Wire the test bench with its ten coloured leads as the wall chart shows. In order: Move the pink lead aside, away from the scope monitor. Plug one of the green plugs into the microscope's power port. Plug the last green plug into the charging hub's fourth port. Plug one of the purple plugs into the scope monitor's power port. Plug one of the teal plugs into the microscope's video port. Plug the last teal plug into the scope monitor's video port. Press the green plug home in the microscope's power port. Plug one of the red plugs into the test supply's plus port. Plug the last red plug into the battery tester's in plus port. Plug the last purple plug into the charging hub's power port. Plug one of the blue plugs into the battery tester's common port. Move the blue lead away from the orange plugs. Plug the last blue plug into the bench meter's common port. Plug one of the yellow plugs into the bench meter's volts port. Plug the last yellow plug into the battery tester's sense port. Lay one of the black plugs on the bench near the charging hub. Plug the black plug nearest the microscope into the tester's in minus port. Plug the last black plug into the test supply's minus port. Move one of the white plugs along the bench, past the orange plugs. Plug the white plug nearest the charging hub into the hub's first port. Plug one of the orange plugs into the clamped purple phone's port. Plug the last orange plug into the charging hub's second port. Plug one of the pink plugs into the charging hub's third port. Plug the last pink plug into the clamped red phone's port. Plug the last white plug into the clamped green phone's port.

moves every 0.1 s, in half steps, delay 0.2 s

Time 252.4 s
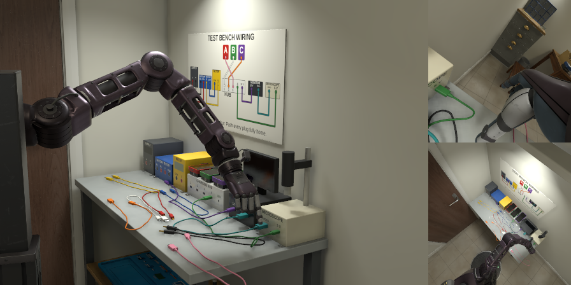C511 R526606553508600504552499414060t513490603i513589604m506536563r492534555l482533550e462515582

B516501500
B529502500
B540502500
B549502501
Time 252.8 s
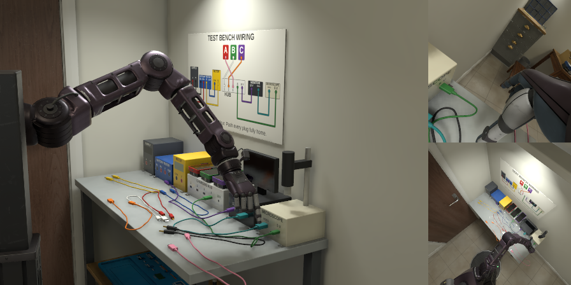C511 R525606555508600505552500414060t512490603i513589604m506536563r492534555l482533550e461515584

B557503501
B562504500
B566504500
B566504501
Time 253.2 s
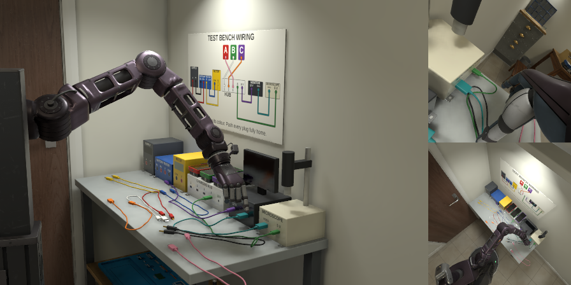C511 R518606578508600504552500415060t512490603i513589604m506536563r492534555l482533550e455515604

B564503501
B560503501
B555503500
B546503500
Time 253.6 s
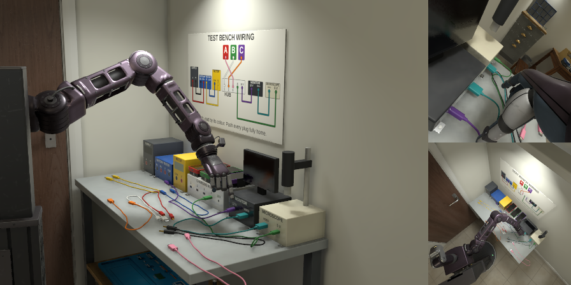C511 R508606605508600504552499415060t512490603i513589604m506536563r492534555l482533550e446515630

B537502500
B525501501
B513500500
hold
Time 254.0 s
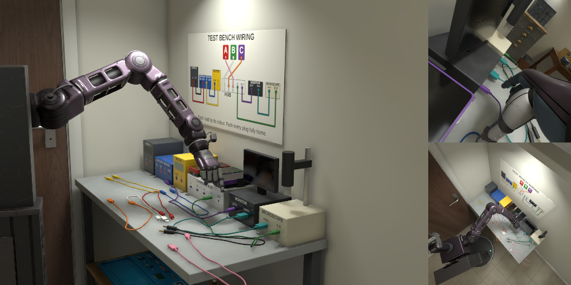C511 R502606623508600504552499415060t512490603i513589604m506536563r492534555l482533550e439515650

hold
hold
hold
hold
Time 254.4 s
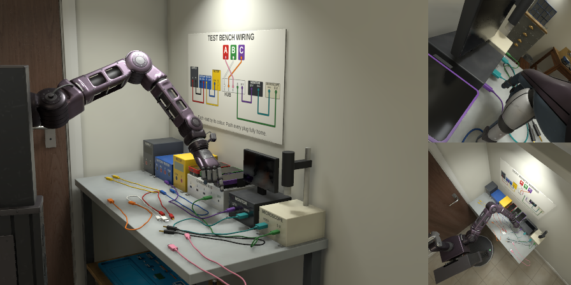C511 R502606624508600504552500415060t512490603i513589604m506536563r492534555l482533550e438515653

hold
hold
hold
R496500499502506500500
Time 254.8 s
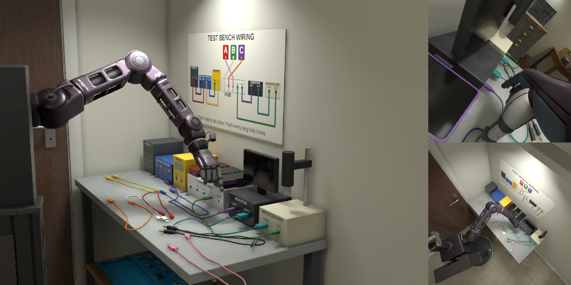C511 R502606624508600504552499415060t512490603i513589604m506536563r492534555l482533550e438515653

R489500496506522497500
R481502493511542494500e507498491
R472504491515562493500e510496486
R462506490515580491500e511496484
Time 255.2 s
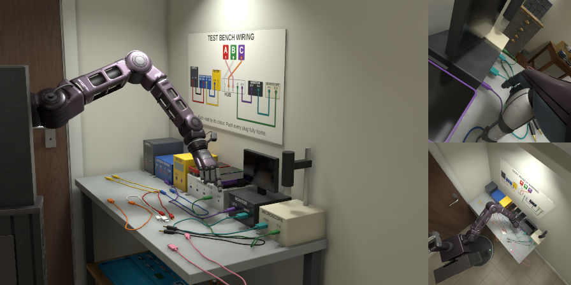C511 R501606624510599506543501410060t512490603i513589604m506536563r492534555l482533550e438515653

R452504490513594492500e513496482
R442502494511604492500e513494480
R433500497505610493500e515496479
R425496502497608496500e515498479
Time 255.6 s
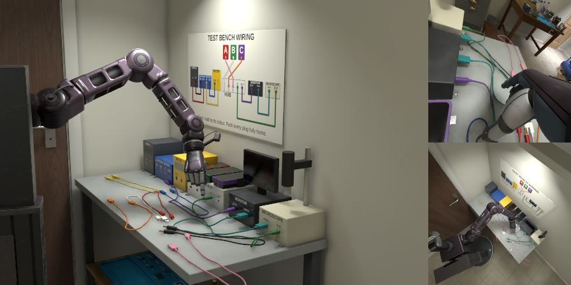C511 R493607622520598507485510402060t512490603i513589604m506536563r492534555l482533550e440513650

R424492507492604501500e515498479
R427486510487594504500e515500479
R435484513483580507500e513502482
R448484515483562509500e512506486
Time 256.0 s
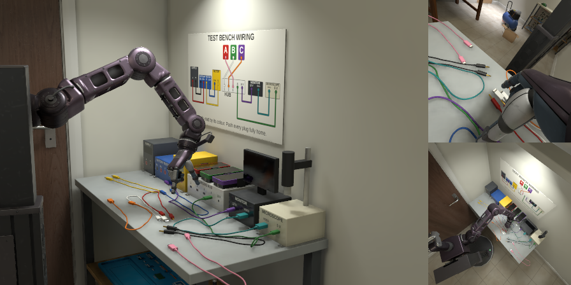C511 R479606622522597488422510438060t512490603i513589604m506536563r492534555l482533550e442512646

R462486513487546508500e510504488
R475490506493526505500e507504493
R488496502496510503500e504504497
R496498501
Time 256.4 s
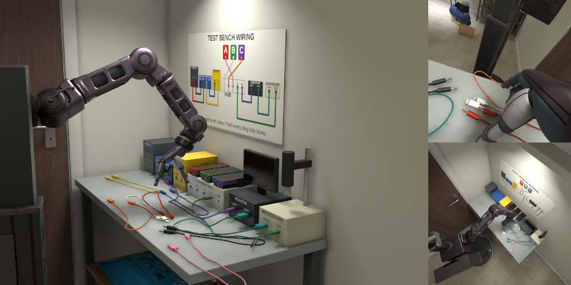C511 R469603624509595471403501474060t512490603i513589604m506536563r492534555l482533550e444512643

hold
hold
hold
R498526500t500511501i499489501
R498554500
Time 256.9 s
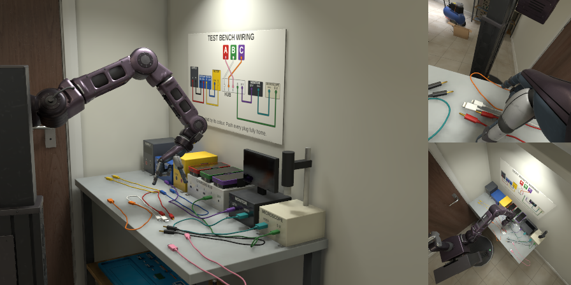C511 R468603624507595470403500476060t512490603i513589604m506536563r492534555l482533550e444512643

R500570500t500514501i500487501
R500564500502500498500t500512500i500488500
R498538498t500512500i500488500
R496514499t500511500i500489500
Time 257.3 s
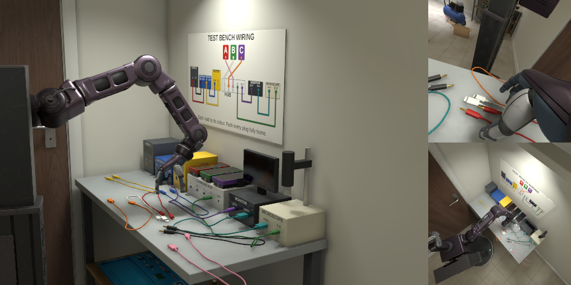C511 R468612624507595470403499476043t513501605i512577605m506536563r492534555l482533550e447519643

Rt500510500i500488500
Rt500509500i500493500
Rt500508500i500494500
Rt501504499i501493499m500500499
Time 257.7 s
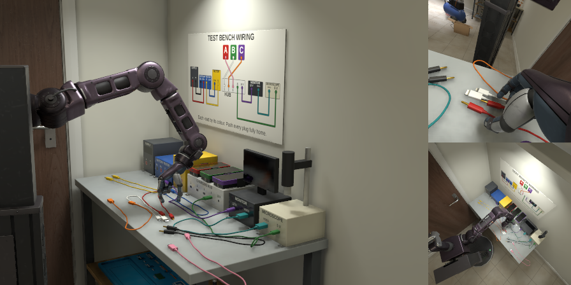C511 R468617624508595470403501476021t512515605i513562606m506536563r492534555l482533550e449522642

Rt502518494i503478493m500500498r500500498l500500498
R499504496500498500500t500501500i500499500m499500500r499500500l501500500
R500514486500494500500t500502500i500501500m499500500r500500499l501500500
R501522480500492500500t499493502i499507503m500500501r500500501l500500501
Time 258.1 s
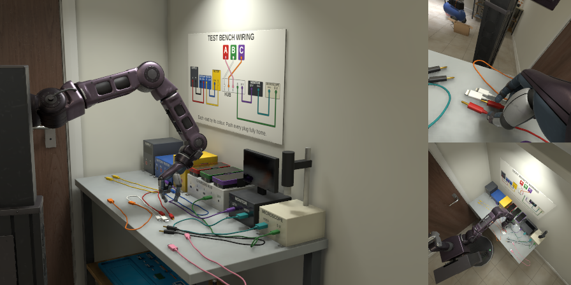C511 R468617624508595470403501476004t513526603i514549604m506537562r492534555l482533550e449522642

R500526478498492500500t500501500i500498500m500500499r500500499
R501528482498494500500t500500501i500501500m500500501r500500501
R500530488500494500500t500499501i499503501
R499528494m500500501
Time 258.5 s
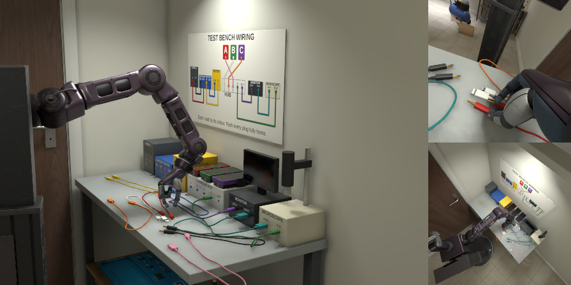C511 R469621620509595470404500472005t513526604i513550605m505537562r492534555l482533550e450525641

R498524498
R498516498i500501500
hold
Rt500506500i501494500
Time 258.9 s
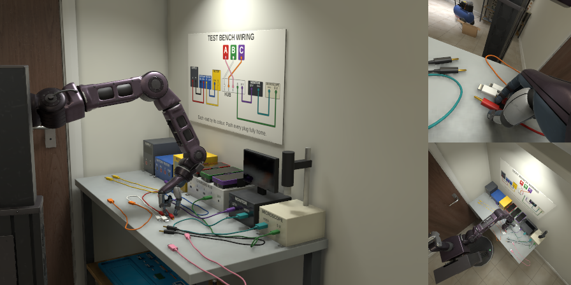C511 R469627619510595470405500469007t513525605i513553606m505537563r492534556l482533550e452530639

Ri500495500
Ri500494500
R498506498t499508499i500493499
Rt499504499i500497499
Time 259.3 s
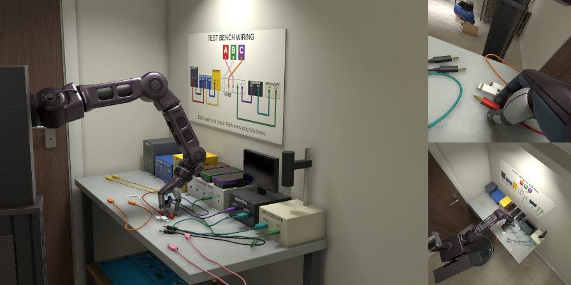C511 R469627619510595471405500469006t513525605i513551606m505537563r492534556l482533550e452530639

Rt499509497i501494497m500500499r500500499
Rt500513496i502490496m500500497r500500497l500500498
Rt500515495i502488496l501500498
Ri502489496m500500497
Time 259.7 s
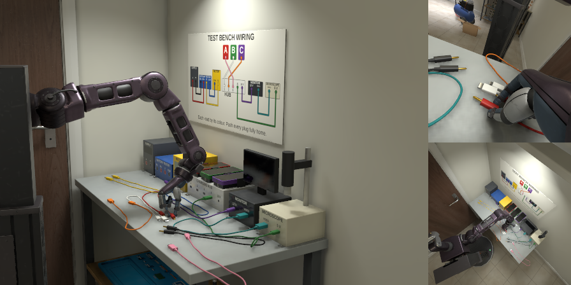C511 R469627619510595471405501469002t514527605i513548606m505537563r492534556l482533550e452530640

Rm500500497r500500498l501501498
Rr500500498
Rm500500497r500500498l500500498
hold
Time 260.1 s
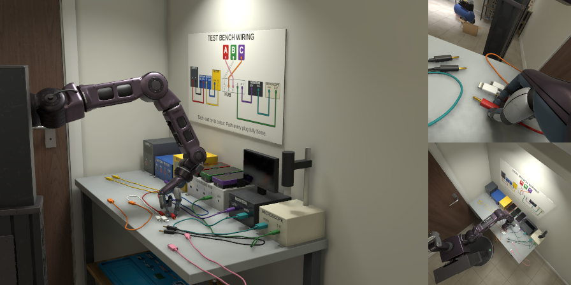C511 R469627619511595471405501469001t514527605i514546605m505537559r492534553l483533548e452530640

R495502497t501517494i502488495m500500497r500500498l500500498
R494492501t501520492i502485493r500500498
R495476505t501520492m500500498r500500498l500500498
R493458509t501517494i502486494m500501498r500501498l500501498
R492448512t501511497i502490497e485460509
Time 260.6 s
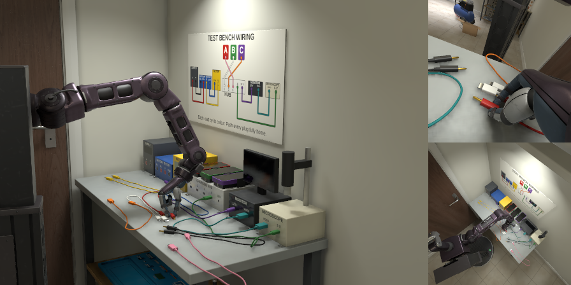C511 R469627619510595471405500469001t513529605i513547605m505537555r492534550l482534545e452529640

R492436513t501508498i502492497
R494426515r499501500
R493426517i501491497
R492434515t501511496i501489496
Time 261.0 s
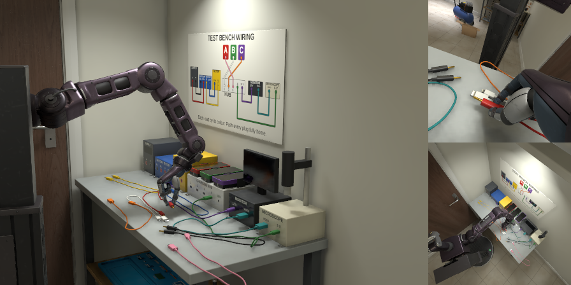C511 R468617621510595471405500469001t513529605i514548606m505538553r492535548l482535543e449521642

R495458509t502513496i502488496r500501499
Rt501509497i501491497
Ri501491497
hold
